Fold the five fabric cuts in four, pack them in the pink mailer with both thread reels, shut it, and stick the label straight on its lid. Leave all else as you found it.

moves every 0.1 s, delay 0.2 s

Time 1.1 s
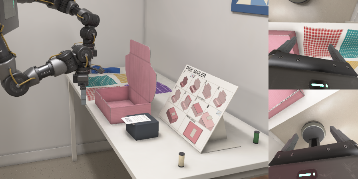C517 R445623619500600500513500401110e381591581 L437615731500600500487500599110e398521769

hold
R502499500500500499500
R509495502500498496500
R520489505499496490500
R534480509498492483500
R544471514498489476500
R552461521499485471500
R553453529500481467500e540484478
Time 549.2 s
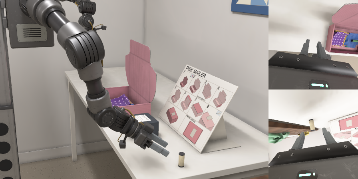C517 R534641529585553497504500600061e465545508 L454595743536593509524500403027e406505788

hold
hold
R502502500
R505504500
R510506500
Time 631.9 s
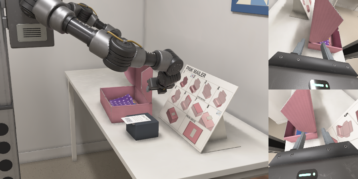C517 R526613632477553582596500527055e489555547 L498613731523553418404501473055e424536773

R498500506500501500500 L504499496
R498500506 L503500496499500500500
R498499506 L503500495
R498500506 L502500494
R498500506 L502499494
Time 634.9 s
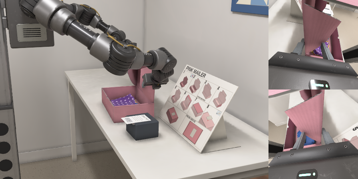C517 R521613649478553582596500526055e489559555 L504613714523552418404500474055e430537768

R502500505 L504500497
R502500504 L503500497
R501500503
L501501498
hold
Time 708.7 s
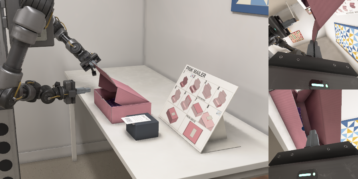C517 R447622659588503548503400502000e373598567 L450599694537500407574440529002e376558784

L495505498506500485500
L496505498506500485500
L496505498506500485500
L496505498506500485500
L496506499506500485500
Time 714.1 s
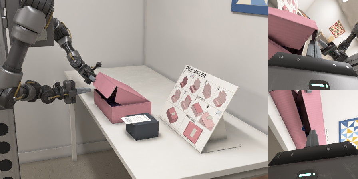C517 R447622659588503548503400502000e373598567 L450620694537500407422445469002e386565778

L501501500501500497500
L500501500501500497500
L500501500501500497500
L500502500501500496500
L500502500501500496500
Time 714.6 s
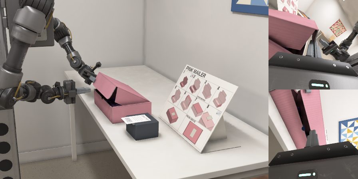C517 R447622659588503548503400502000e373598567 L450621694537500407420449468002e387565777

L500501500501500496500
L501501500501500496500
L501501500501500496500
L500501500501500497500
L500501500501500497500
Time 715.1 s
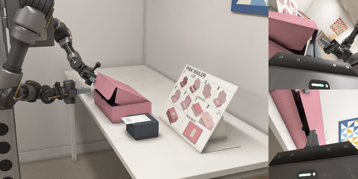C517 R447622659588503548503400502000e373598567 L451622694537500407418454467002e387566777

L501501500501500496500
L501502500501500496500
L501501500501500496500
L500501500501500497500
L500501500501500497500
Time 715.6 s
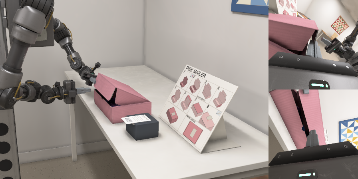C517 R447622659588503548503400502000e373598567 L451622694537500407415459466002e388566776

L500502500501500497500
L501502500502500496500
L501501500502500496500
L501500500501500496500
L501501500501500497500
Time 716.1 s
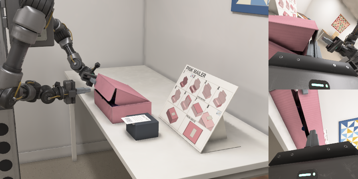C517 R447622659588503548503400502000e373598567 L451623694537500407414463466002e388566776

L501501500501500497500
L501500500501500496500
L501500500502500496500
L501500501501500496500
L501500501501500497500
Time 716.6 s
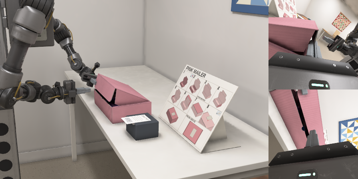C517 R447622659588503548503400502000e373598567 L452623694537500407412468465002e389567776

L501500500501500497500
L501500500501500497500
L501500500501500497500
L501500500501500497500
L501500500501500497500
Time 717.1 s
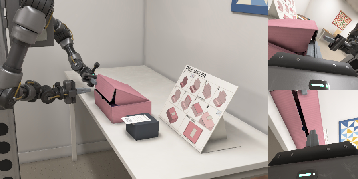C517 R447622659588503548503400502000e373598567 L452624695537500407411472465002e389567775

L501500500501500497500
hold
L500499500501499498500
hold
L500500500
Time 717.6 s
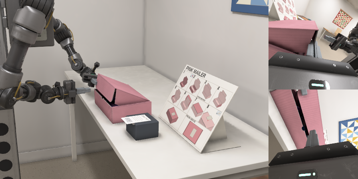C517 R447622659588503548503400502000e373598567 L452624695537500407410476464002e390567775

hold
L501500500501500499500
hold
hold
L500500500500500499500
hold
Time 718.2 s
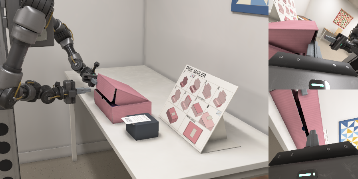C517 R447622659588503548503400502000e373598567 L453624695537500407410476464002e390567775

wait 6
L499500499
L499500499501500499500
L499501500
L500501500501500498500
hold
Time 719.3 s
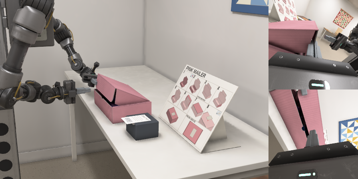C517 R447622659588503548503400502000e373598567 L452624695537500407410477464002e390567775

L500501499
L500501499501501498500
L500502499
hold
L499502500501500499500
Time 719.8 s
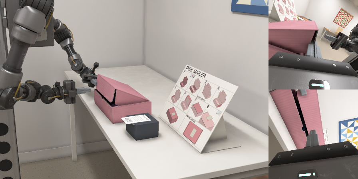C517 R447622659588503548503400502000e373598567 L452624695537500407409479464002e390567775

L499501500501500498500
L499502500
L500502500501500498500
L500502500
L500502500501500498500
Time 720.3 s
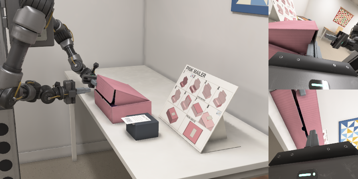C517 R447622659588503548503400502000e373598567 L452626695537500407409481464002e390568774

hold
L500502499501500498500
L500502499501500498500
L499502500501500498500
L499502500501500498500
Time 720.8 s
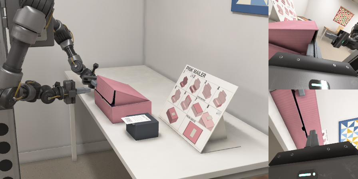C517 R447622659588503548503400502000e373598567 L452627694537500407408483464002e390569774

L500502500501500498500
R500500500 L500502499501500498500
L500502499
L500502499501500498500
L500502500
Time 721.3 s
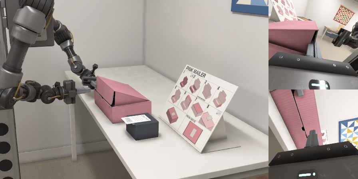C517 R447622659588503548503400502000e374598567 L452628694537500407408486463002e390569773

L500502500501500498500
hold
L499501500501500498500
L499502500
L500502500501500498500
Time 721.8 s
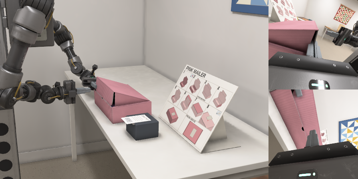C517 R447622659588503548503400502000e373598567 L452628694537500407408488463002e390570773

L500502500
hold
L499501500501500499500
L500501500
hold
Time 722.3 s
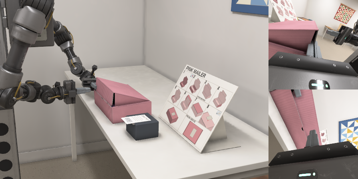C517 R447622659588503548503400502000e373598567 L452629694537500407408490463002e391570772

L500501499501500499500
hold
hold
L500500500
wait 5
L500500500500500500511
hold
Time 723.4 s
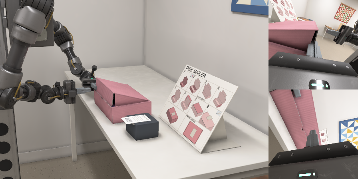C517 R447622659588503548503400502000e374598567 L452630694537500407408490463002e391571772

hold
hold
hold
hold
hold
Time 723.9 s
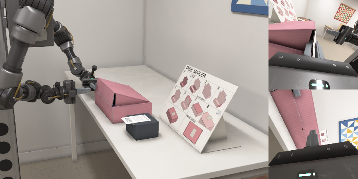C517 R447622659588503548503400502000e374598567 L452630694537500407408491463013e391571772

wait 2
L499500499
L498500499
L497500499
L497500501
L497500502
L497500505
L497500507
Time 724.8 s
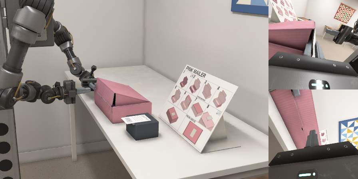C517 R447622659588503548503400502000e374598567 L451630695537500407408491463013e390570772

L497500509
L498500509
L498500509
L497500508
L497499508
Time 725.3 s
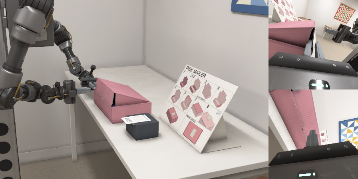C517 R447622659588503548503400502000e374598567 L449630699537500407408490463013e388570774

L497499507
L497499507
L497499507
L498498507
L498498507
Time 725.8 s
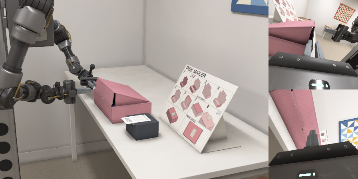C517 R447622659588503548503400502000e374598567 L448630702537500407408490463013e386568775

L497498507
L497498507
L498498506
L498499504
L499499503
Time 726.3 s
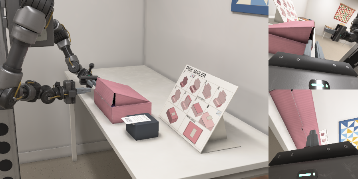C517 R447622659588503548503400502000e374598567 L446629706537500407408491463013e385567776

L499499502
hold
hold
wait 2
R500500499500500500530 L500500500501500500487
R501500498 L500499501
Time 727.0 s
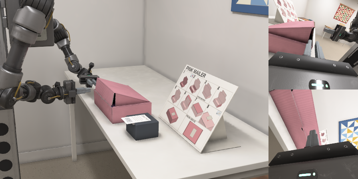C517 R447622659588503548503400502000e374598567 L446628707537500407408491463013e384567777

R501500495 L500497502502501500500
R502501493 L499496502503501501500
R502501491500501500500 L500495503504500501500
R503501489 L500494503505500501500
R503501486500501500500 L500492503506501502500
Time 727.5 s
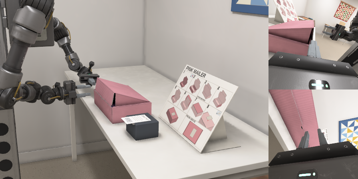C517 R447622657588504548503400502030e374598565 L446627708537504407407491463000e385563779

R504502484499501500500 L500491504507501502500
R505502481 L500490504509501503500
R506503479500501501500 L500490503510501503500
R507503477500502501500 L501488503510501503500
R507503476 L501488502511501503500
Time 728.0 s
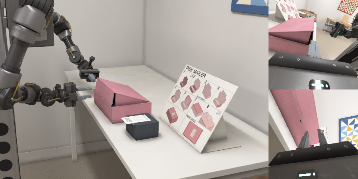C517 R450623647589505546504400502030e374597559 L446622710535520408407493463000e386552785

R508503476500502500500 L502489502511501503500
R509503476500502500500 L502489502511501503500
R509503476500502501500 L502490501511501503500
R509503476 L503490500512500503500e506476506
R509503477499502501500 L505490496512500503500
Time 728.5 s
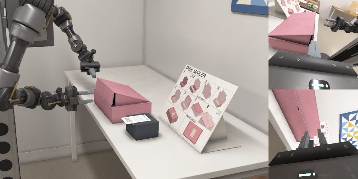C517 R454625636590505544505400502030e376595551 L447617711533537413407495463000e387540790

R509504477 L507489493512501503500
R509504477500502500500 L508489490512501504500
R510504476500502500500 L509489489512500504500
R510504477500502501500 L510490487512500503500
R511504477 L511491485511501503500
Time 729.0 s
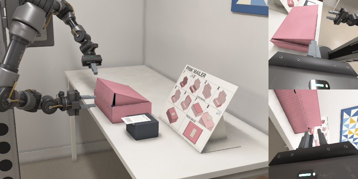C517 R458626625591506541506400503030e377593543 L450612707530556422407497462000e392530791

R511504477500501501500 L512492483511501503500
R511504477500502501500e509496486 L513494483511500503500
R511504478 L513497483511500503500
R512505479499502500500 L513499483511500503500
R513505479499502500500 L513500482511500504500
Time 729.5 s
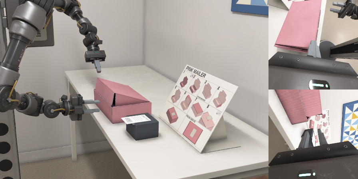C517 R464628613592508539507400503030e381591536 L456609699526571434407500463000e406525787

R513504479 L515502480511500504500
R514504479500502501500 L517503478511500504500
R514505478 L519504476511500504500e549487463
R515505479500502501500 L519504475511500504500
R515505479 L518505474510500504500
